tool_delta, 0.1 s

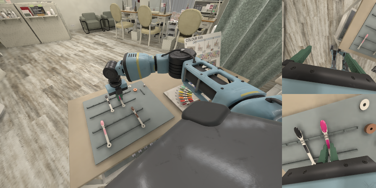R -135 460 392, 2 100 0, 87 -2 50, 9. L -403 187 -25, 0 100 0, 79 0 61, 110. Base. Head -37 47. Camera 487, 0 73 68, 100 0 0

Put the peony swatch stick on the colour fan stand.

R499504477500500502491 B500500500
